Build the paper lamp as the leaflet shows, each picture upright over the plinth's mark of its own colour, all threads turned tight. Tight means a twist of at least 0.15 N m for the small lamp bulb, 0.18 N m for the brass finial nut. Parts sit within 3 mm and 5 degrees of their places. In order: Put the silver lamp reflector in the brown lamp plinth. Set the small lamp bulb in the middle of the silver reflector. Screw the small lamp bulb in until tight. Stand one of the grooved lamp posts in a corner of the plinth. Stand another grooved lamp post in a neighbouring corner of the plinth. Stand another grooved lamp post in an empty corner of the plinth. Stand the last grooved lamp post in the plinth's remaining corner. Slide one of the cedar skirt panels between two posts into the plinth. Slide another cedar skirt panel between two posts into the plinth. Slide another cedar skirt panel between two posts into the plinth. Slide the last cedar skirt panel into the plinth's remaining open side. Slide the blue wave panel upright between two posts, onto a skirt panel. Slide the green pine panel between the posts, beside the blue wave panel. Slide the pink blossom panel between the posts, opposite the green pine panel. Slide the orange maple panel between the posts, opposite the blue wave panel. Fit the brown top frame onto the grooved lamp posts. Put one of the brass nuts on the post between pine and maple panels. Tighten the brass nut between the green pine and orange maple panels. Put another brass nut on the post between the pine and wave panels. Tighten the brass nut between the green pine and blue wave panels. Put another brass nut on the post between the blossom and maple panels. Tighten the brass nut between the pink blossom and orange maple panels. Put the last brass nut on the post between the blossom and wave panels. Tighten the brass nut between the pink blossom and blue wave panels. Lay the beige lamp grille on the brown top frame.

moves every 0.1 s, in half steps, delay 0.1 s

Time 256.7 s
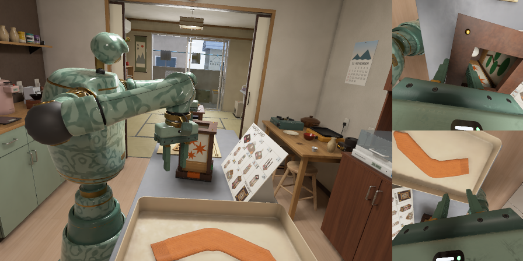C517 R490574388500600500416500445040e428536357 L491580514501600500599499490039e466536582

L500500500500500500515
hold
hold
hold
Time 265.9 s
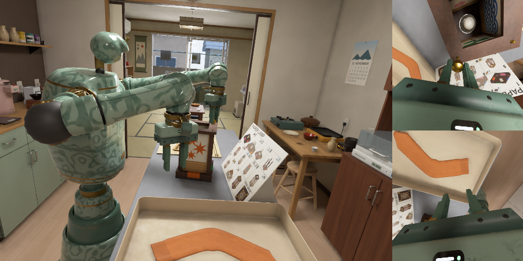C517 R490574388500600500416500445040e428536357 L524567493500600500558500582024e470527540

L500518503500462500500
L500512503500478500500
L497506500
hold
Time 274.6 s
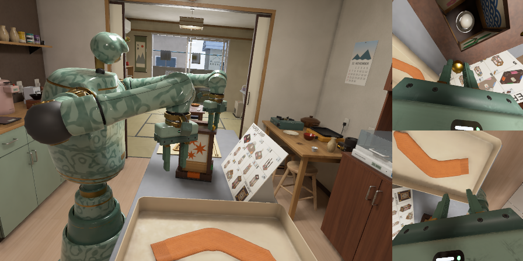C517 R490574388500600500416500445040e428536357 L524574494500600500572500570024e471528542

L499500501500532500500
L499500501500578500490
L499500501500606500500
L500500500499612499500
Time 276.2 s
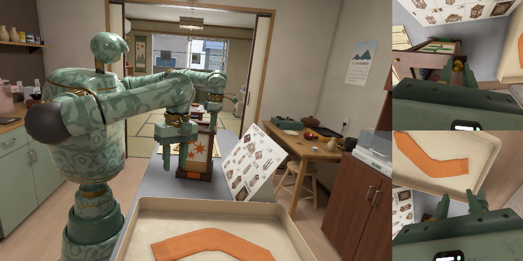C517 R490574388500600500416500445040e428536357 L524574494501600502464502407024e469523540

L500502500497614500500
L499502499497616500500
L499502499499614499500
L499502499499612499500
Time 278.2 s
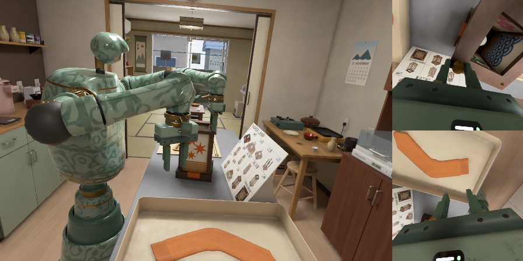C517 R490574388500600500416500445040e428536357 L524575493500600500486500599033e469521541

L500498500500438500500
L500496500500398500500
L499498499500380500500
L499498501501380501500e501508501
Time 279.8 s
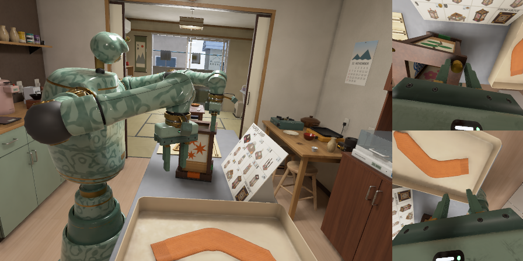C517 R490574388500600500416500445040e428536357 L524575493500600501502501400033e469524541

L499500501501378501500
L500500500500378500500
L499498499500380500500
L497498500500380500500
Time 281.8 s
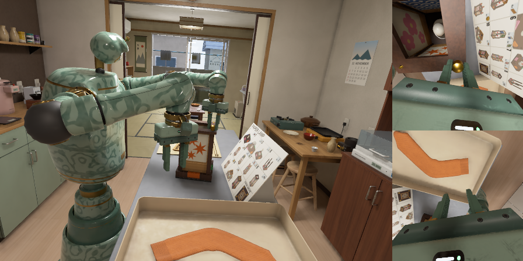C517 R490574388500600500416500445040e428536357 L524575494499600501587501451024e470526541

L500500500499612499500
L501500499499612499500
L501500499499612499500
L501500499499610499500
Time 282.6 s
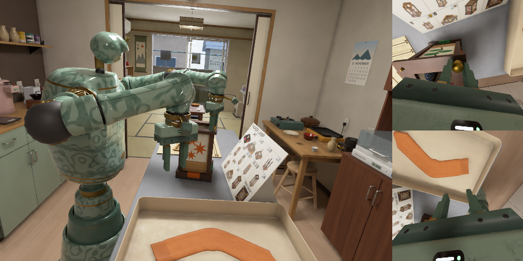C517 R490574388500600500416500445040e428536357 L524575494500600502448502415024e469523540

L499500499497612500500
L499500499497612500500
L499500499497612500500
L500500500500612500500
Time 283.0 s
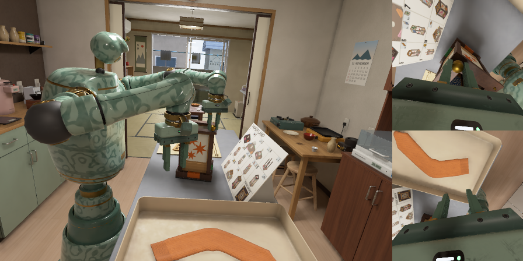C517 R490574388500600500416500445040e428536357 L524575493501600501402501478024e469522540

L500500500500612500500
L500500500499612499500
L500500500499612499500
L500500500499612499500
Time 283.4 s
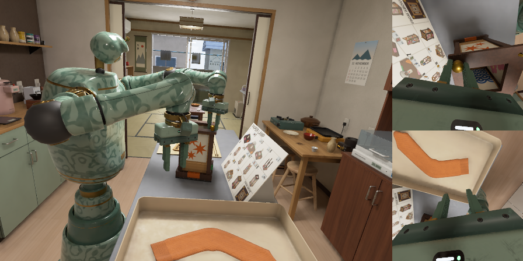C517 R490574388500600500416500445040e428536357 L524575493500600501417500556024e469522540

L500500500499610499500
L499500499499594499500
L499500499499556499500
hold
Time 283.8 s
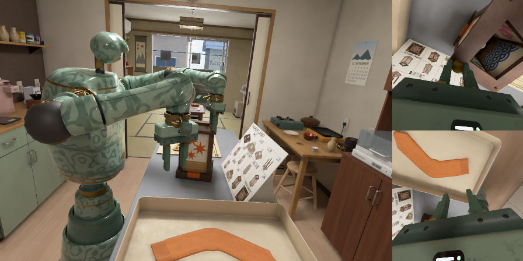C517 R490574388500600500416500445040e428536357 L524575494500600501478499598024e469521540

hold
L500500500497500500510
L500500500497500500509
hold
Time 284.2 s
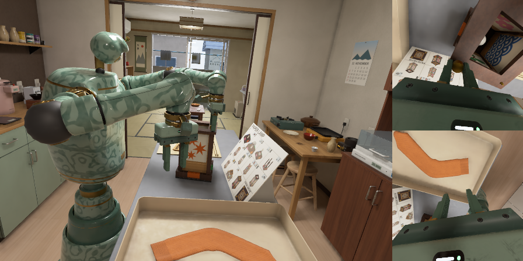C517 R490574388500600500416500445040e428536357 L524575494500600501487499599024e469521540

hold
hold
hold
L500500500500496500500
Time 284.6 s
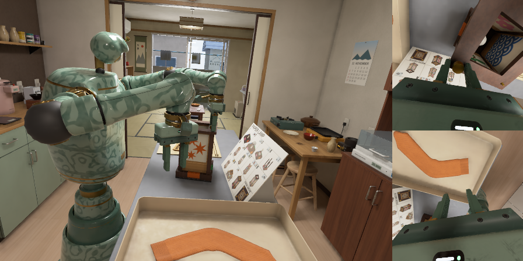C517 R490574388500600500416500445040e428536357 L524575493500600500487500599033e469521541

L500498500500460500500
L501498501500414500500
L501496501499388501500
L499498501499380501500e503508509
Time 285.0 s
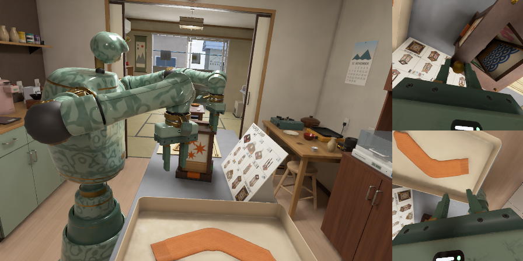C517 R490574388500600500416500445040e428536357 L524575493501600500458500591033e469521541

L499498501500380500500
L500500500500380500500
L500498500500380500500
L500498500501380501500
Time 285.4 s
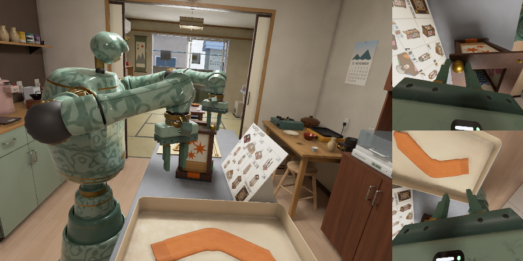C517 R490574388500600500416500445040e428536357 L524575494501600500404501527033e469523541

L499498501501380501500
L499500501500380500500
L499500501500380500500
L499500501501378501500
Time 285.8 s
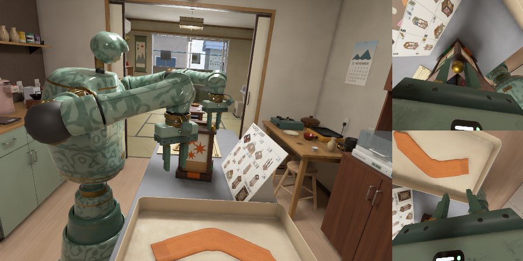C517 R490574388500600500416500445040e427536357 L524575494501600501417501444033e469523541

L499500499501380501500
L500498500500380500500
L499498501500380500500
Re501500499 L499498501501378501500e503510500
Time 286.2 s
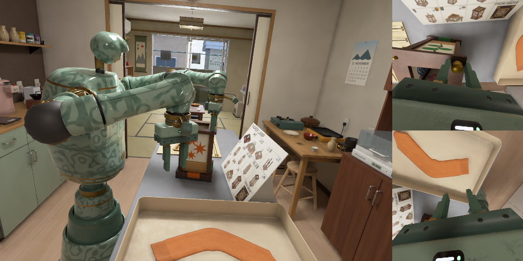C517 R490574388500600500416500445040e428536357 L524575493500600501490501401033e469524540

L499500501501380501500
L497500500501380501500
L499498501501380501500
L499498501500380500500
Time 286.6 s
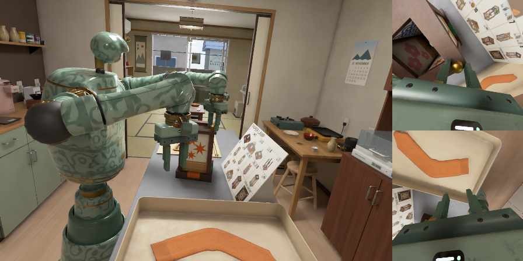C517 R490574388500600500416500445040e428536357 L524575494499600501571501429033e470526540

L500500500500380500500
L499500499501380501500
L497500500501380501500
L497498500500382500484
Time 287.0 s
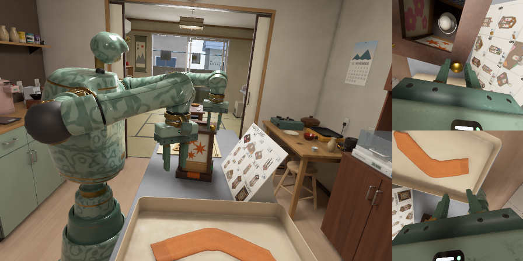C517 R490574388500600500416500445040e428536357 L524575494499600501600501508033e470527541

L499498501500418500500
L499498501500464500500
hold
L500498500500504500500
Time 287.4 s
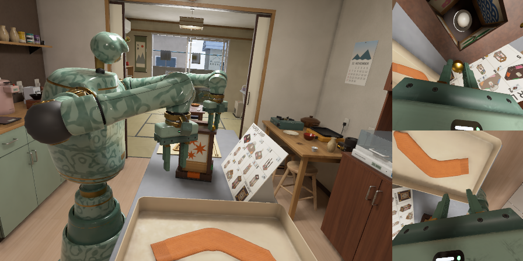C517 R490574388500600500416500445040e428536357 L524575494500600500579500562024e470527542

L500500500500536500490
L497500500500580500500
L497500500500606500500
L499500501500612500500
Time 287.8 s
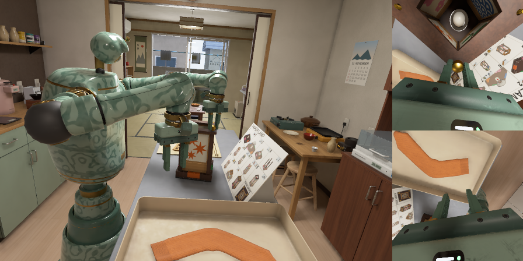C517 R490574388500600500416500445040e428536357 L524575494499600500592501538024e470527541

L500500500500612500500
L500500500499612499500
L500500500499610499500
L501500501499612499500
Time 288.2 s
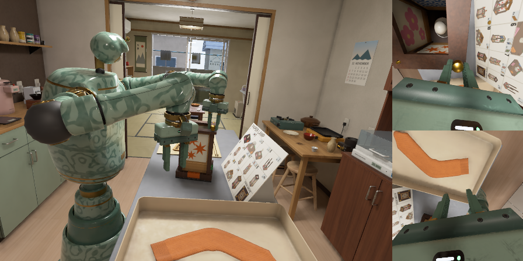C517 R490574388500600500416500445040e428536357 L524575494499600501592501460024e470526540

L501500501499610499500
L500500500499612499500
L500500500499614499500
L501500499499614499500
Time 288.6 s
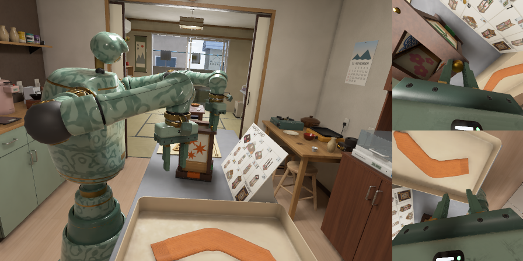C517 R490574388500600500416500445040e428536357 L524575494499600502535502406024e469524540

L501500499499612499500
L501500499499610499500
L500500500499612499500
L500500500497612500500
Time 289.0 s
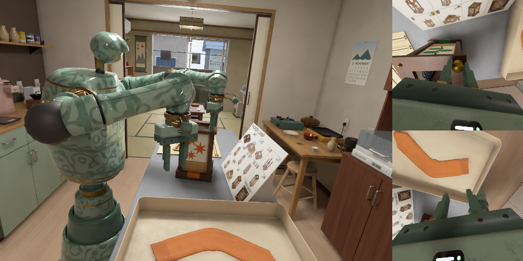C517 R490574388500600500416500445040e428536357 L524575494501600502447502415024e469523540

L500500500497614500500
L499500499499612499500
L499500499499612499500
L500500500499612499500
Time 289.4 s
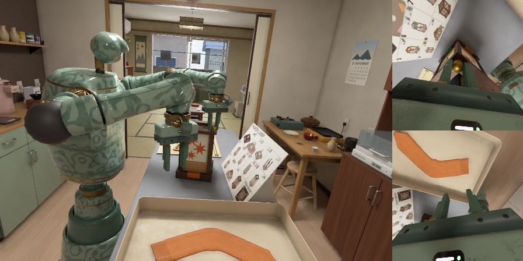C517 R490574388500600500416500445040e428536357 L524575494501600501405501470024e469522541

L500500500499610499500
L500500500499610499500
L500500500499612499500
L500500500499612499500
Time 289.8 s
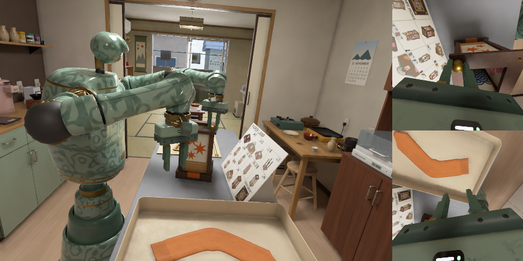C517 R490574388500600500416500445040e428536357 L524575494501600500413501549024e469522541

L499500499499612499500
L499500499499610499500
L501500499499574499500
L501500499499532499500
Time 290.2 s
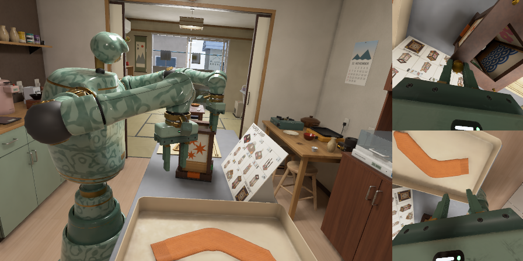C517 R490574388500600500416500445040e428536357 L524575494500600500474500597024e469521541

hold
hold
L500500500497500500510
L500500500497500500509
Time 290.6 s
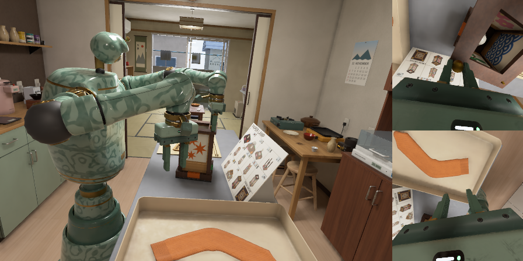C517 R490574388500600500416500445040e428536357 L524575494500600500488500599024e469521540

hold
hold
L497500500500496500500
L497500500500460500500
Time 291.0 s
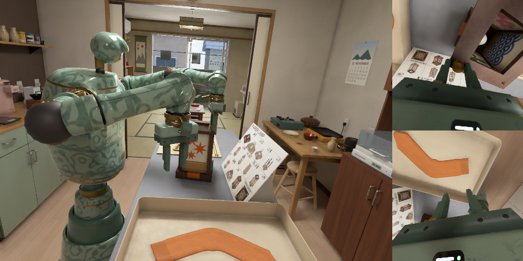C517 R490574388500600500416500445040e428536357 L524575494500600499488501599033e469521541

L499498501500414500500
L500498500500388500500
L500498500501380501500e501510501
L499500499501380501500
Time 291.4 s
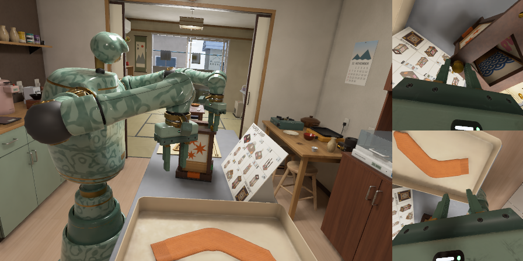C517 R490574388500600500416500445040e428536357 L524575494501600500441501581033e469521541

L499500501500378500500
L499498501500380500500
L499498501500380500500
L500498500501380501500
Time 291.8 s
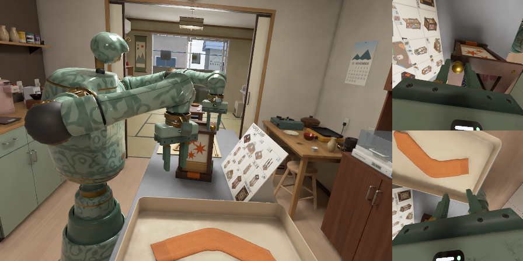C517 R490574388500600500416500445040e428536357 L524575494501600500400501507033e469523542

L500500500501378501500
L499500501500378500500
L499500501500380500500
L499498501500380500500
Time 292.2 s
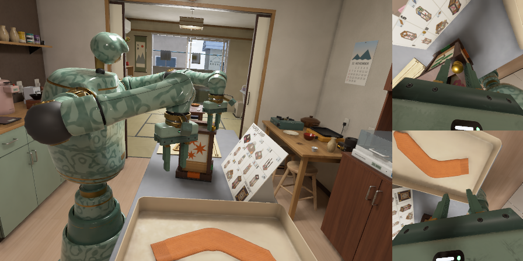C517 R490574388500600500416500445040e428536357 L524575493501600501430501428033e469524541

L497498500501378501500
L499498501501380501500
L500500500500380500500
L499500501500380500500
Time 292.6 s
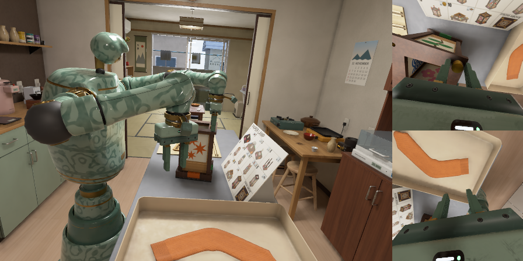C517 R490574388500600500416500445040e428536357 L524575494500600502510502401033e469524540

L499498501501378501500
L499498501501378501500e503512497
L499500499501380501500
L497500500500380500500
